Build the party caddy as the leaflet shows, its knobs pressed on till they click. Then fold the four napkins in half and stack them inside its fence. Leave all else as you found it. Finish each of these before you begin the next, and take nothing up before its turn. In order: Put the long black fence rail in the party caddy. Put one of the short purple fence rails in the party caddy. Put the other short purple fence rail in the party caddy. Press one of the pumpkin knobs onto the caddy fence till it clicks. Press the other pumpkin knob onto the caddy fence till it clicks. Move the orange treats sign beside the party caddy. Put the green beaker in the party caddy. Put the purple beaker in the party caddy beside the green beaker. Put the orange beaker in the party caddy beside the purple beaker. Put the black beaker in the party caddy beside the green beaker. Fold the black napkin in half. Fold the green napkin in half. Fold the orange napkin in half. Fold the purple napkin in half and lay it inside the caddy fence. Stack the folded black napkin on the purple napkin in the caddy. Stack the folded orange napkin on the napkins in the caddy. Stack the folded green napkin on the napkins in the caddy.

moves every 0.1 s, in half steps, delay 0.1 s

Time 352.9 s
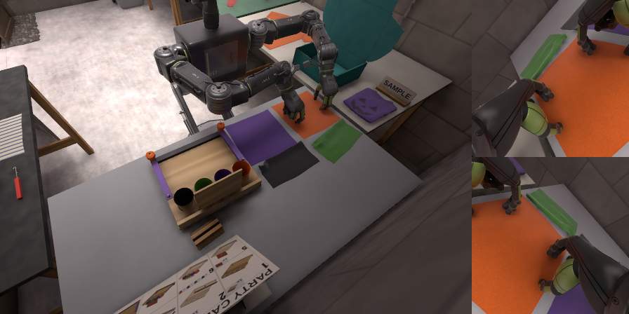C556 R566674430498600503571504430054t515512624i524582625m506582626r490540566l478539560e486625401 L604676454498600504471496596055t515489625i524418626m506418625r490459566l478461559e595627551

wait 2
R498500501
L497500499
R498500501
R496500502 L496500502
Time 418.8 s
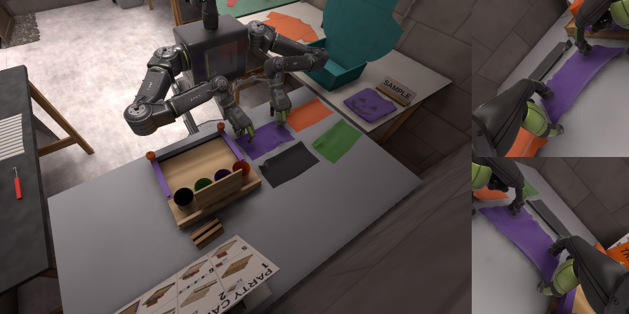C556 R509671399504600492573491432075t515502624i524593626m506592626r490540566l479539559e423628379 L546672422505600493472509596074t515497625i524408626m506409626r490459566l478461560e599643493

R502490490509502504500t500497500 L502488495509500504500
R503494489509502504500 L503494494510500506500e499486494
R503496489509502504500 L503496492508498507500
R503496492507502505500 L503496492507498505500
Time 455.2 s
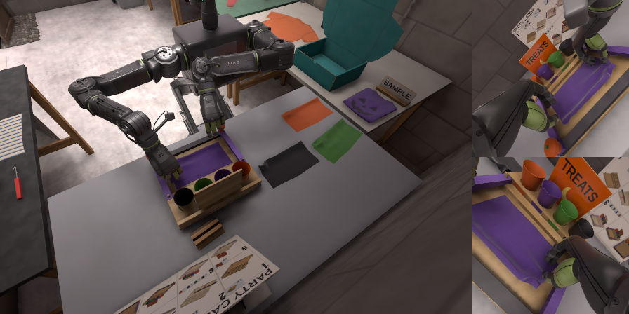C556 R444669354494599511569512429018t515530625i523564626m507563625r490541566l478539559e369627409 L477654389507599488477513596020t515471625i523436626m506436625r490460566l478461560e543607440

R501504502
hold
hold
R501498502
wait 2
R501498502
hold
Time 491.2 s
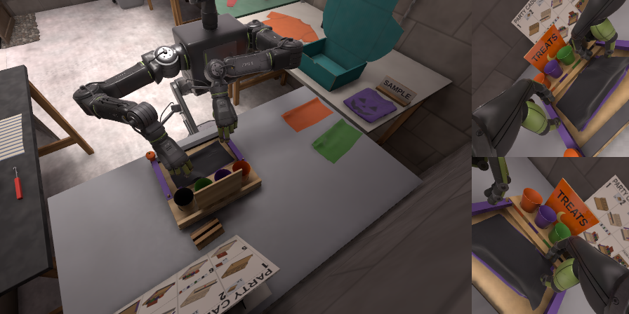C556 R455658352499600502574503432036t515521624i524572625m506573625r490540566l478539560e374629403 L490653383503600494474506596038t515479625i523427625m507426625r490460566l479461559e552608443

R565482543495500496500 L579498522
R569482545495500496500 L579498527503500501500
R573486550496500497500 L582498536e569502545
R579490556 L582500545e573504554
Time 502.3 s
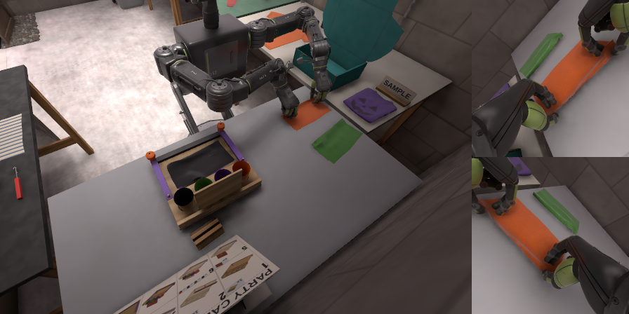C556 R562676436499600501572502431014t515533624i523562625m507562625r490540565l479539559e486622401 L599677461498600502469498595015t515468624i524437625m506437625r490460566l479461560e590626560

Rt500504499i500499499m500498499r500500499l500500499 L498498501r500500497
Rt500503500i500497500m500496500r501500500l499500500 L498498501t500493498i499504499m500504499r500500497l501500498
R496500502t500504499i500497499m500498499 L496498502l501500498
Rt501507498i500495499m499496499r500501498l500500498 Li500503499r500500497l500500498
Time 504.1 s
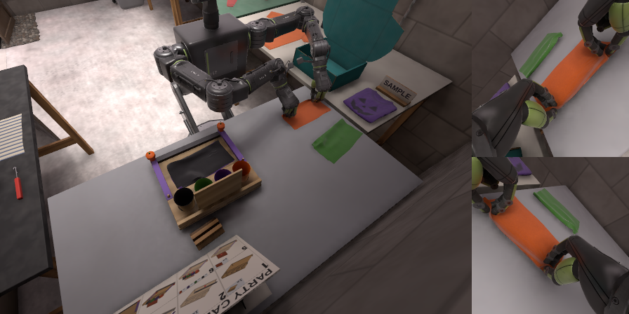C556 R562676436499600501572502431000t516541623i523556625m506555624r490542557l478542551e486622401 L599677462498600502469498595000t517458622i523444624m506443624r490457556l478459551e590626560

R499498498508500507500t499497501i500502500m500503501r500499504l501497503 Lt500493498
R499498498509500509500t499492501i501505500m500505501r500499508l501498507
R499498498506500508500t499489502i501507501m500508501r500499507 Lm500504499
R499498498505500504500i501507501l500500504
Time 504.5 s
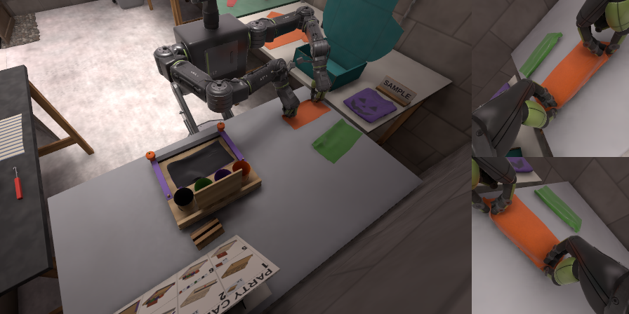C556 R562676436495600506572508431004t515539623i523558625m506558625r490540561l479539555e486623401 L599677462498600502469498595000t517458622i523444624m506443624r490457556l478459551e590626560

R499498498i500507501m500505501r500500502l500500502 Lt500493497i500505499m499505498
R499498498500500500500m500503501
Rt500498500i500507501m500505501r500500501 Lt500492497
Ri500505500
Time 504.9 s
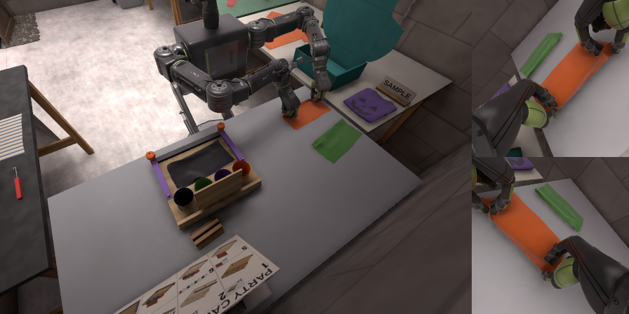C556 R562675436493599508572511432018t515530625i524564625m506564625r490540565l479539559e487623401 L599677462498600502469498595000t517458622i524444625m506443624r490457556l478459551e590626560

Rt500498500m500504500
Lm500505498
Rt500497500i500503500m500504500
hold
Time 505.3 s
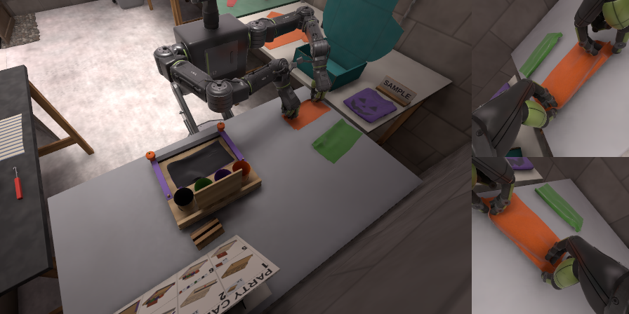C556 R562675436493599508572510432024t515528625i523568625m506567625r490540566l479539559e487623401 L599677462498600502469498595000t517458622i524445625m506444624r490457556l478459551e590626560

R499498498t500496500i500505501m500505501
hold
Rt500496500i501506501m500506501
R499500498i501505500
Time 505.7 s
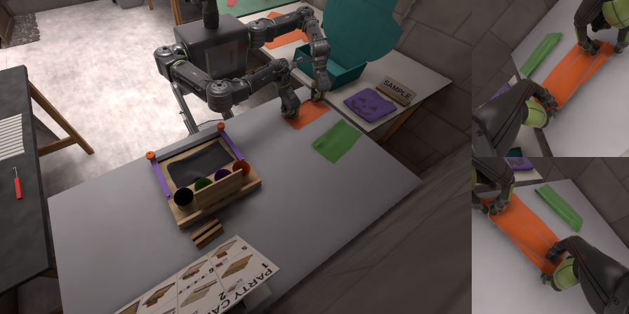C556 R562675436493599507572510432031t515524625i523571626m506571625r490540566l479539559e487623401 L599677462498600502469498595000t517458622i524445625m506444624r490457556l478459551e590626560

hold
Ri500502500
Rt500498500i500503500m501504500
R499500498
Rt500496500i500504500m500506500
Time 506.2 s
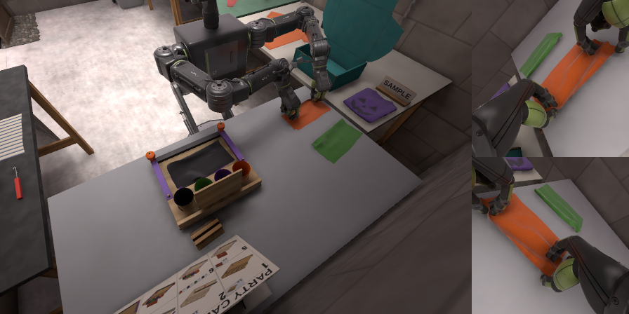C556 R562675436493599507572510432037t515522625i524574626m506574625r490540566l479539559e487623401 L599677462498600502469498595000t517458622i524445625m506444624r490457556l478459551e590626560

hold
R499500498t501496500i500504500m500505500
hold
hold
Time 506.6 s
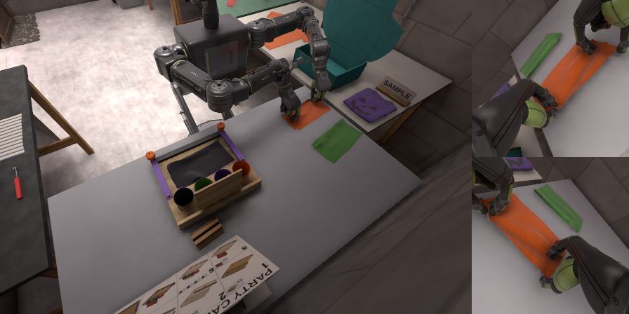C556 R562675436493599507572510432044t515518625i524577625m506578625r490540566l479539559e487623401 L599677462498600502469498595000t517458622i524445625m506444624r490457556l478459551e590626560

hold
Rm500501501
Rm499500501
Ri500501500
Rm499500501
R497500499i500499500m500499501
hold
R496502500496500497500i500498500
R496502502495500494500m500499500
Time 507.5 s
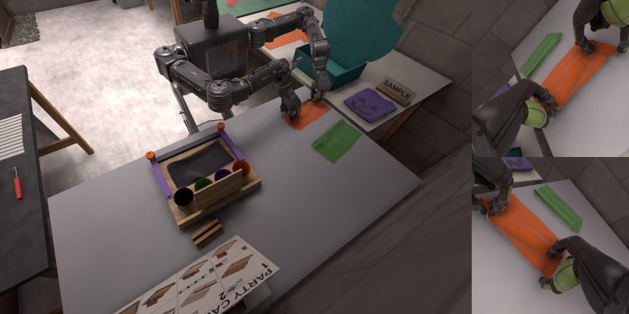C556 R563675435493600507572510432047t515516625i524578625m506578626r490540566l479539559e486623401 L599677462498600502469498595000t517458622i524445625m506444624r490457556l478459551e590626560

R496502502494500492500
R496500502495500494500
R497500499495500496500
Rm500499500
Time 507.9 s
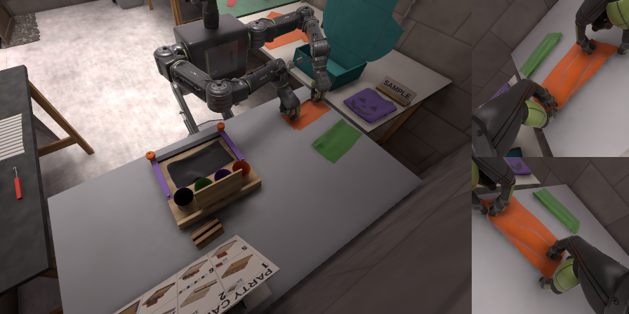C556 R562675435498600502573503431046t515516625i524577625m506578626r490540566l479539559e486623401 L599677462498600502469498595000t517458622i524445625m506444624r490457556l478459551e590626560

R501498497
R503498496
R503500496
R501500497
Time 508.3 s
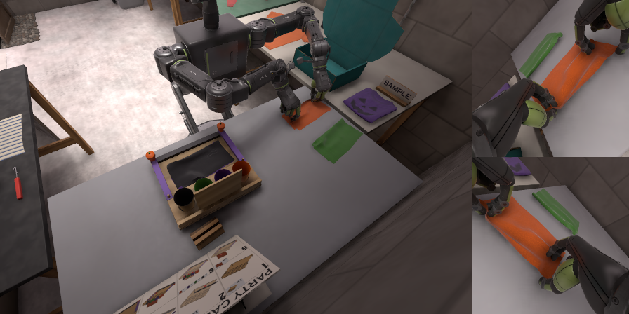C556 R563675435499600502573502431045t515516625i524577625m506576625r490540566l479539559e486623401 L599677462498600502469498595000t517458622i524445625m506444624r490457556l478459551e590626560

R501500497
R501498497
hold
Rm500502500
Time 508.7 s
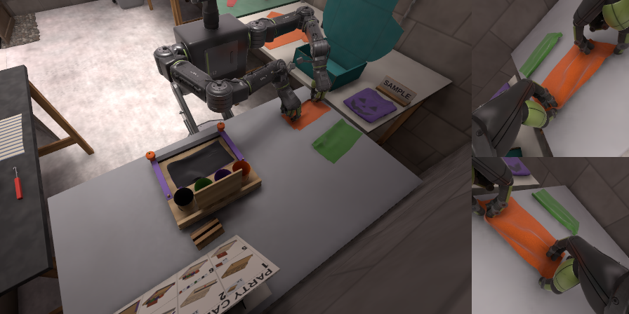C556 R564675434499600502573502431045t515516625i524577625m506576625r490540566l479539559e486623401 L599677462498600502469498595000t517458622i524445625m506444624r490457556l478459551e590626560

hold
hold
Rm499501500
hold
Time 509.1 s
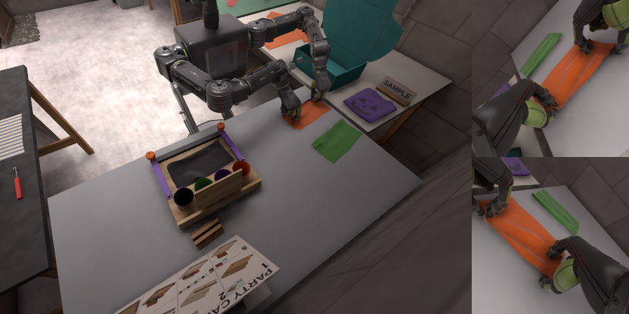C556 R564675434499600502573502431045t515516625i524577625m506577625r490540566l479539559e486623401 L599677462498600502469498595000t517458622i524445625m506444624r490457556l478459551e590626560

hold
R497500499499500498500m500501500
R498502501498500496500
R498502501495500496500
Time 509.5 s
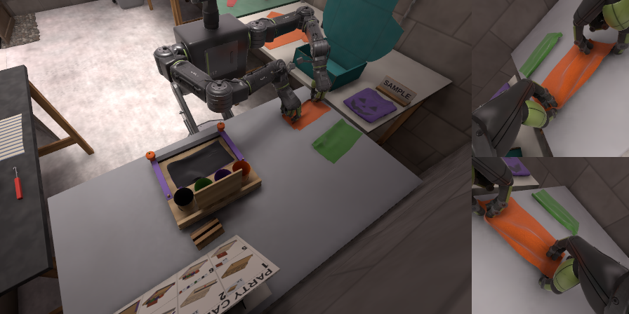C556 R564676434500600501573501431046t515516625i524577625m506577625r490540566l479539559e486623401 L599677462498600502469498595000t517458622i524445625m506444624r490457556l478459551e590626560

Rt500502500i500499500m501500500
R499500498499500498500t500507499i500497500m500498500r500500499l500500499
R501500497t500512498i499495499m500495499r500500497l500500497
R502500495t501515498i499493499m500493499l501500497
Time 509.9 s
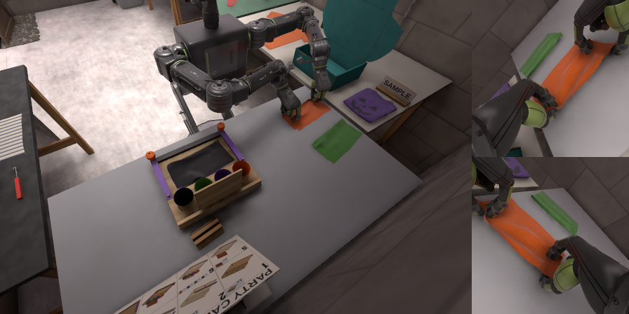C556 R564676434502600499573498431042t515519624i524575625m506576625r490540565l478539559e486623401 L599677462498600502469498595000t517458622i524445625m506444624r490457556l478459551e590626560

R503500496t500508499r500500497
R503498496t501509498i500494499m500494499r500500497l501501498
R501498497t500507498i500494499m500495499l501501498
R501498497t500507499m500495500r500500497l500500498
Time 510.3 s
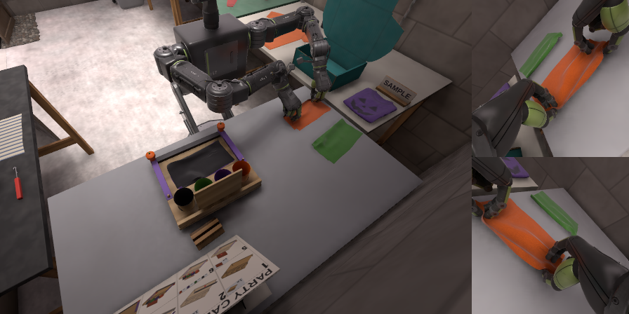C556 R565676433502600499573498431020t516532622i523568624m506568624r490540561l479540555e486623401 L599677462498600502469498595000t517458622i524445625m506444624r490457556l478459551e590626560

R501498497i500496500l500500498
Rt500504500i500497500m500497500r500501497l500500498
Ri500497500m500496499l500501498
Rt500504499i500496500m500496499r500501498l500501498
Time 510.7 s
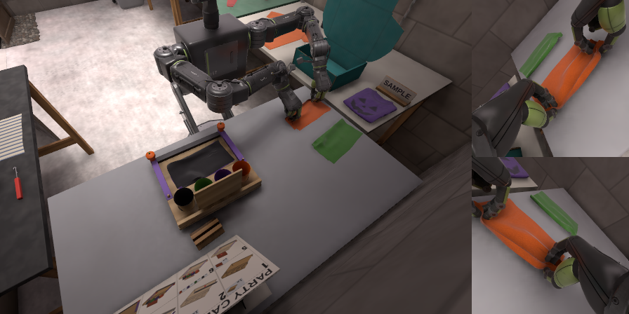C556 R565676433502600500573498431010t516538622i523563624m506564624r490541558l479540553e486623401 L599677462498600502469498595000t517458622i524445625m506444624r490457556l478459551e590626560

Rt500504499m500497500r500501498
Rt500504499i500497500m500497500l500501499
R496498502i500497500m500497500r499501499
Rt500504499r499502499
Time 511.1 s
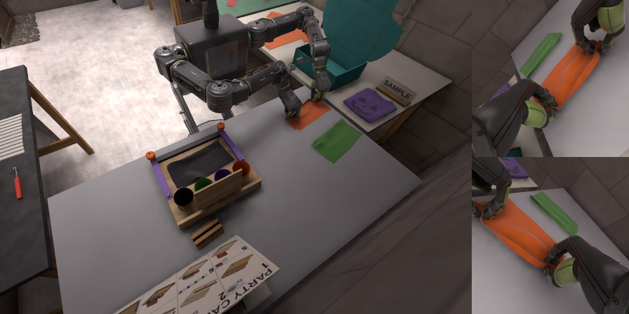C556 R565676433502600500573498431003t516541621i523559624m506560623r490542556l478542551e486623401 L599677462498600502469498595000t517458622i524445625m506444624r490457556l478459551e590626560

Ri500497499m500497499
R497498499t500504499
Ri499497499
R496498502m500498500
Rt500504499m500497500
hold
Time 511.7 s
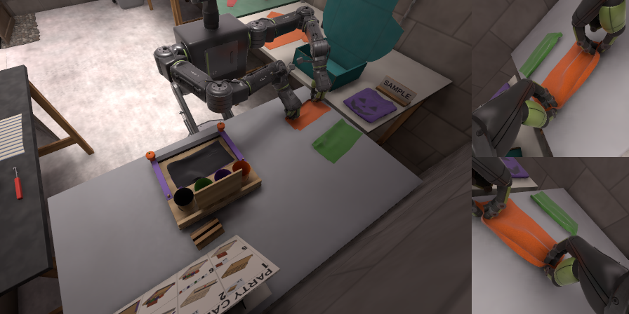C556 R565676433502600500573498431000t516542621i523558624m506558623r490543556l478542551e486623401 L599677462498600502469498595000t517458622i524445625m506444624r490457556l478459551e590626560

Rt500505499i500496499
hold
Rm500497499
Rt500506498
Ri499495499m499496499
hold
hold
Rt500507497m500496498
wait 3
R499494498 L497494499
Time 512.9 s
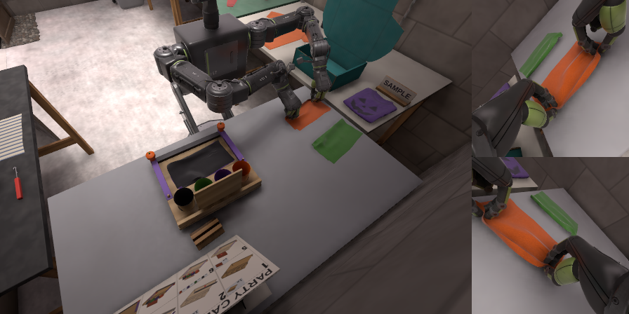C556 R565676434502600499573498431000t516542622i523557625m506556624r490543556l478542551e486623401 L599677462498600502469498595000t517458622i524445625m506444624r490457556l478459551e590626560

R499488498 L499488498499502498500
R500478496498500501500 L500478496
R500468496 L502470495497502499500
R502464495497498499500 L503464492496504497500
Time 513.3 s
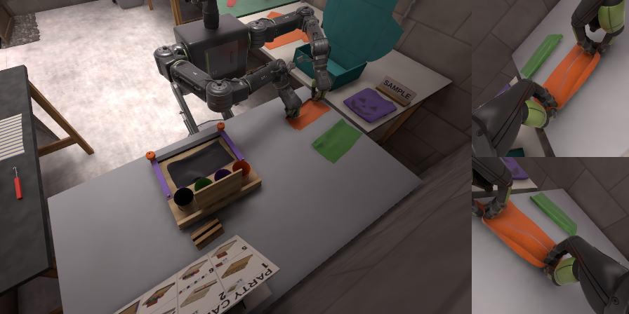C556 R565674433501600499573498431000t516542622i523557625m506556624r490543556l478542551e486622401 L599675462499600501470498595000t516457622i524444625m506445624r490457556l478459551e590626560

R501462493 L503462492496504497500i498505498
R501460493t500508498 L503462492496504497500
R501460493 L503460492
R500458491498500501500e496472502 L501458488497502499500
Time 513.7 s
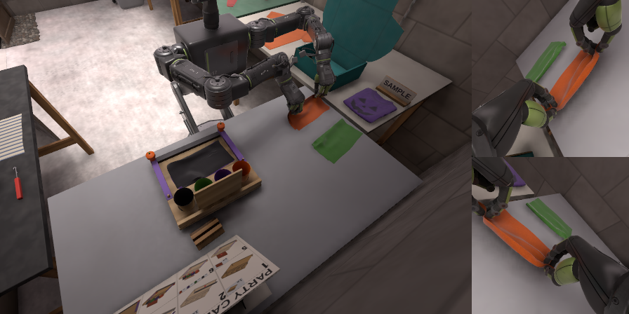C556 R565666432502600498573498432000t516542622i523557625m506556624r490543556l478542551e486618401 L600667460500600499472501596000t516457622i523444625m506445624r490457556l478459551e591626560

R497456486i499494498 L497458486496502497500
R493452481497500499500m500495498 L494454480
R489450479e484462495 L492450475499502498500
R488448477497500499500e481448498 L491446473499500498500
